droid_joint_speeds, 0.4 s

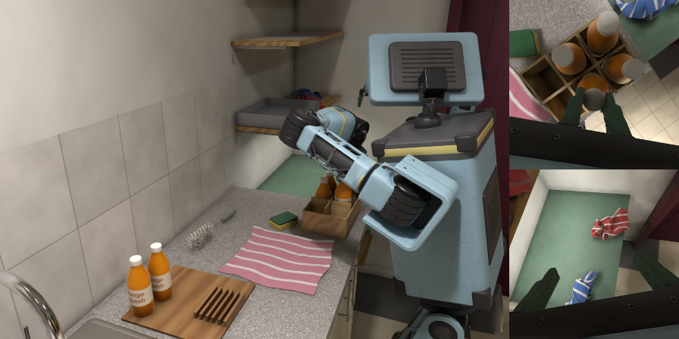R joints 18 121 11 109 87 -85 77, 408 -550 1284, 35 -50 -79, -82 -58 0, 110. L joints 126 -1 -97 106 -83 72 -110, 334 -113 1098, 20 -14 -97, -60 -80 0, 29. Torso joints 492. Base. Camera -213 1161 1659, 56 -75 -36, -81 -59 -2

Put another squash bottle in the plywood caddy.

[-0.01, 0.00, 0.00, 0.00, 0.00, 0.00, 0.00, 0.00, -0.07, -0.02, -0.08, 0.02, -0.10, -0.06, 0.05, 1.00, 0.001, 0.000, 0.000, 0.000]
